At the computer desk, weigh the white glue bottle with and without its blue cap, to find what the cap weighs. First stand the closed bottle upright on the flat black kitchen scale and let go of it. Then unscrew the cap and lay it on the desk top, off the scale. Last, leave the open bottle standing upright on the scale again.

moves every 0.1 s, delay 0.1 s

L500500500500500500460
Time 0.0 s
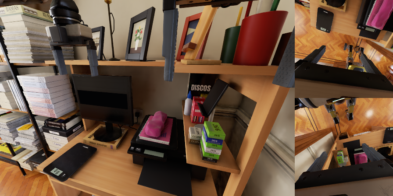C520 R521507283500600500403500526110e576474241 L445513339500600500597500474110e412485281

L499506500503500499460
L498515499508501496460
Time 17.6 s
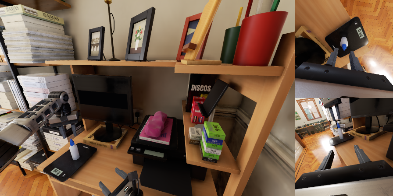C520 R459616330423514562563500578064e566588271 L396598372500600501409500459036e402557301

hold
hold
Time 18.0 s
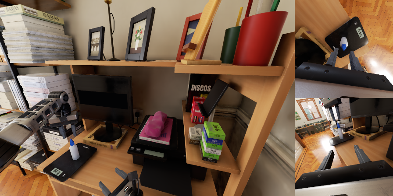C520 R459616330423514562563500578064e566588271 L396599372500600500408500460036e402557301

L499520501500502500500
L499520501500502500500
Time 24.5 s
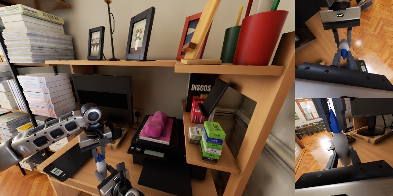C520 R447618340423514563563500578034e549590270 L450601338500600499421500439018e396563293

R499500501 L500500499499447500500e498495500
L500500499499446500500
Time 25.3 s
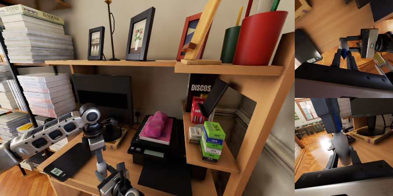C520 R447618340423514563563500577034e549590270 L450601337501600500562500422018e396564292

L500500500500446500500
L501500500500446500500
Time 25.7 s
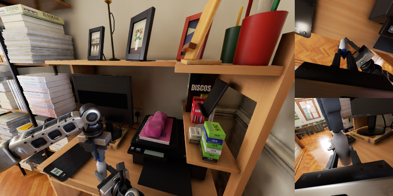C520 R447618340423514563563500577034e549590270 L450601337501600501598500480018e396563292

L500500500500446500500
L500500500500446500500
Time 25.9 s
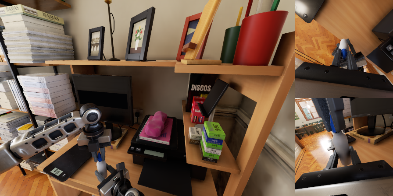C520 R447618340423514563563500577034e549590270 L450600337500600501596500529018e396563293

L500500501499446500500e502502501
L500500501499446500500e500496502
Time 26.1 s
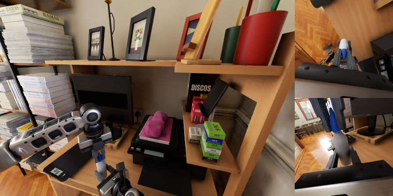C520 R447618340423514563563500578034e549590270 L450600337500600501577499564018e396563293

L500500500500446501500e498494501
L500500500500448501500
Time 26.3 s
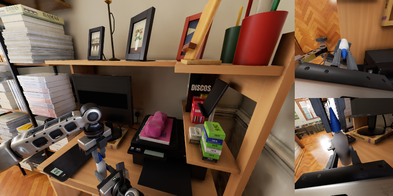C520 R447618340423514562563500578034e549590270 L450600337500600500546500589018e396562293

L500500500500455500500
L500500500500465500500
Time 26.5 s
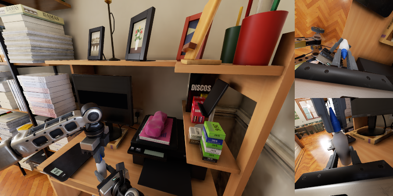C520 R447618340423514563563499578034e549590270 L450600337499600500518500598018e396562293

L500497500500480500500
L500494500
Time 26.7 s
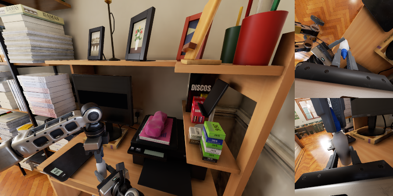C520 R447618340423514563563499578034e549590270 L450600338499600500482500598018e396563293

L500489500
L500485500
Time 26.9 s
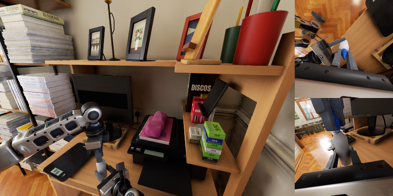C520 R447618340423514563563499578034e549590270 L450599338499600500476500597018e396563294

L500484500e500492503
L500486500e499491503
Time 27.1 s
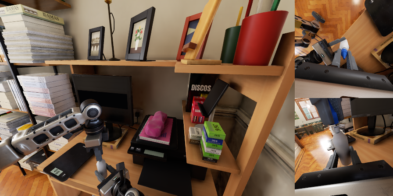C520 R447618340423514563563500577034e549590270 L450597338499600500476500597018e397562294

L500492500e499493502
Le499498500
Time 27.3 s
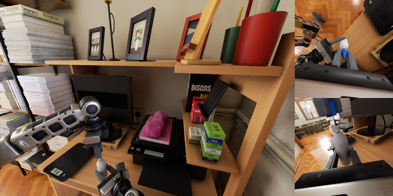C520 R447618340423514563563500577034e549590270 L450593338499600500476500597018e396560295

hold
hold
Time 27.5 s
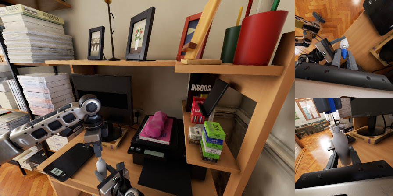C520 R447618340423514563563500577034e549590270 L450592337499600500476500597018e396559295

L496500509500504500500e500495502
L492501518500509500500e501491504
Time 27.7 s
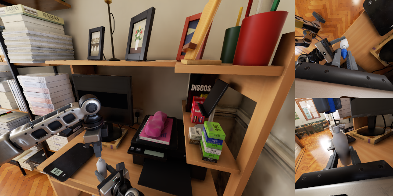C520 R447618340423514563563500577034e549590270 L450592337500600500476500597018e396559295

L489504527500513500500e503494505
L487509531501515500500
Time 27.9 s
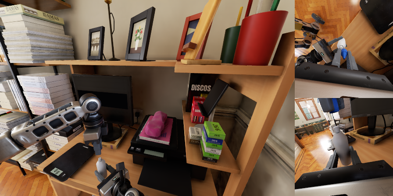C520 R447618340423514563563500577034e549590270 L449592341499600500482500598018e396557296

L486521533501517500500
L487532531501517500500
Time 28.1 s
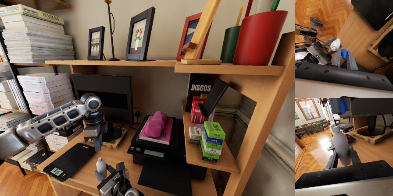C520 R447618340423514563563500577034e549590270 L446594348500600500493500600018e398557297

L489542526501515500500
L491547520501513500500
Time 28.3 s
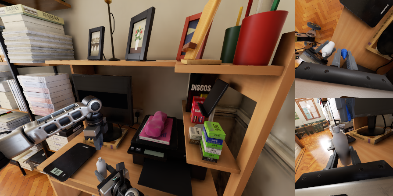C520 R447618340423514563563500577034e549590270 L443601355500600500506500600018e400558298

L494549513501511500500
L497548507500508500500
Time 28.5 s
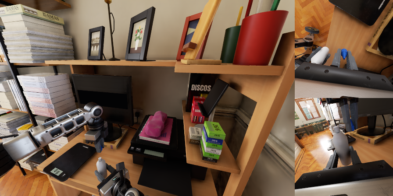C520 R447618340423514563563500577034e549590270 L441610359500600500516500599018e402561299

L499542504500506500500
L499535503501505500500
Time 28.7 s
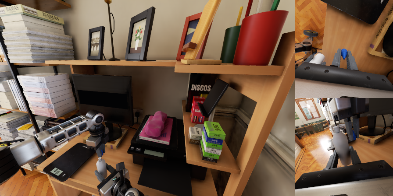C520 R447618340423514563563500577034e549590270 L440621361500600500522500598018e403565299

L499527502501503500500
L499521501500502500500
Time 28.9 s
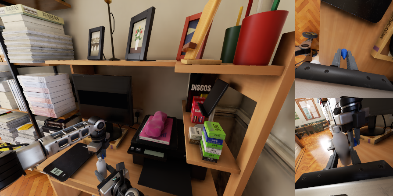C520 R447618340423514563563500577034e549590270 L440629362500600500526500597018e405568299

L500516501
L500515500
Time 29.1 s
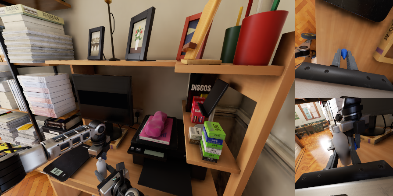C520 R447618340423514563563500577034e549590270 L440633362500600500527500596018e406569299

L500515500
L500514500501500500510
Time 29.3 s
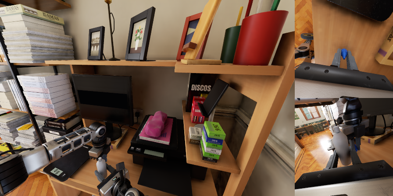C520 R447618340423514563563500577034e549590270 L440637362500600500528500596018e407571299

L500508500500500500509
hold
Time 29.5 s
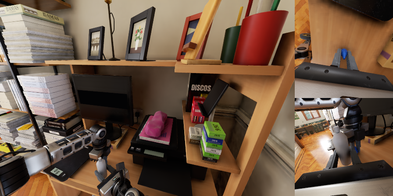C520 R447618340423514563563500577034e549590270 L440640362500600501528499596028e408572298

hold
hold
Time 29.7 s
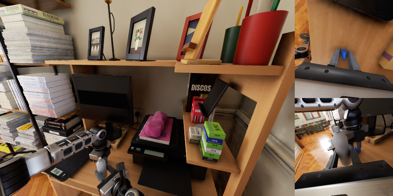C520 R447618340423514563563500577034e549590270 L440640362500600500528500596027e408572299

hold
L500490500
L500480499501501501500
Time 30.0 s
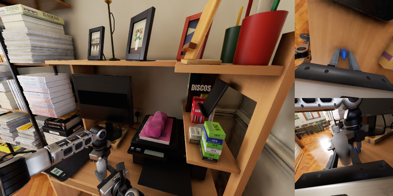C520 R447618340423514563563500577034e549590270 L440640362500600500528500596027e408572299

L501472499
L501469499500501500500
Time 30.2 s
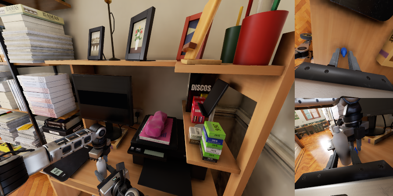C520 R447618340423514563563500578034e549590270 L440637362500600500528500596027e407571298

L501463498499503500500
L501459497499506500525
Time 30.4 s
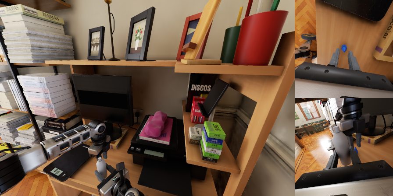C520 R447618340423514563563500578034e549590270 L440631362499600501529499596027e405569298

L502453496500507500500
L502450495500508500500
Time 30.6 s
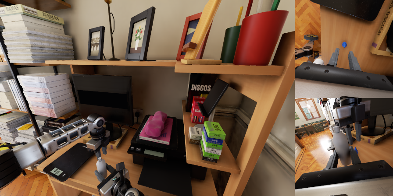C520 R447618340423514563563500578034e549590270 L440621361499600501533499594045e404566299

L502448494500509500500e495480504
L503451491499509500500e495480503
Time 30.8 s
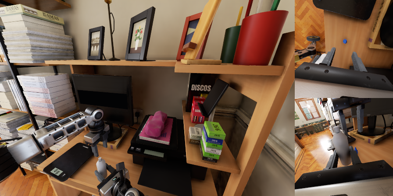C520 R447618340423514563563500578034e549590270 L441610360499600501538499592052e402562299

L509464478499512500500
L515480465500515500500
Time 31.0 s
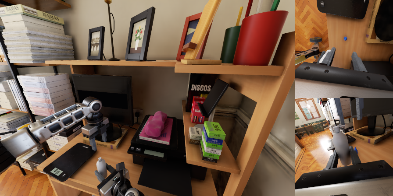C520 R447618340423514563563500577034e549590270 L441599358499600501545499590052e401558300

L517493459500514500500
L516500461499510500500
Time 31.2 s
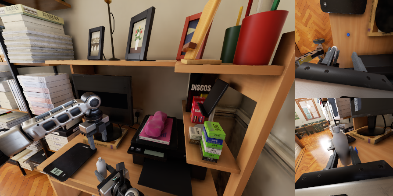C520 R447618340423514563563500578034e549590270 L444594351499600502554499584052e398556298

L513509471499506500500
L509516481499503500500
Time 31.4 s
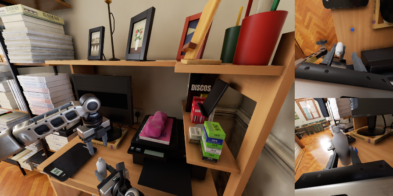C520 R447618340423514563563500578034e549590270 L448594343499600502561499579052e396556295

L504523490
L501525497
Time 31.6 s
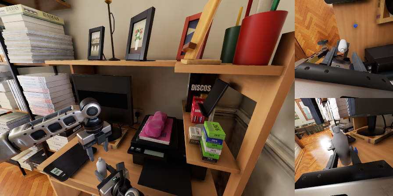C520 R447618340423514563563500578034e549590270 L450597338499600501563500578052e395558294

L500523500500501499500
L501519500
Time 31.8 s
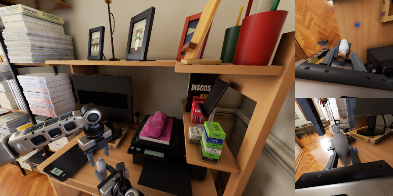C520 R447618340423514563563500577034e549590270 L450602337499600501563500578052e394559293

L500516500500500500500
L500514500500500500494
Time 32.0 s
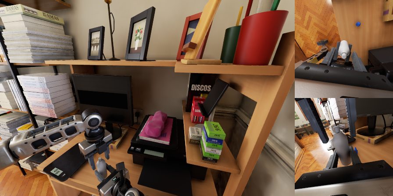C520 R447618340423514563563500577034e549590270 L450606337500600501564499577052e394560292

L500509500
L500503500500500500494
